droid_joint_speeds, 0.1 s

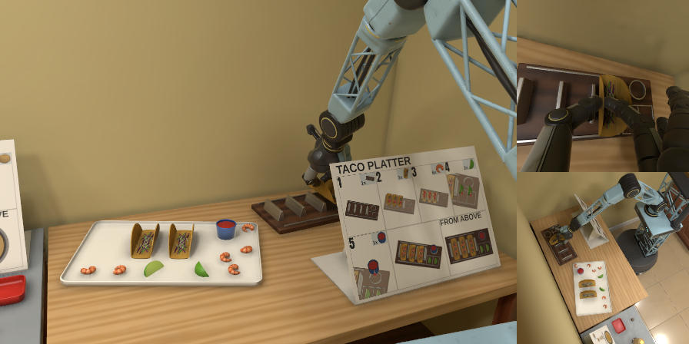R joints -11 42 -13 99 -19 4 98, 913 -11 964, 58 -13 -80, 17 -95 27, 0, tips 0 -12 176, 30 111 167, 0 10 178, -30 111 167. Torso joints 528. Camera -207 509 1461, 89 -26 -37, -27 -96 4

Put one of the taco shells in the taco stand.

[-0.01, 0.08, -0.03, 0.03, 0.03, -0.14, -0.01, 1.00, 0.000, 0.000, 0.000, 0.000, 0.000, 0.000, 0.000, 0.000, 0.000, 0.000, 0.000, 0.000, 0.000]
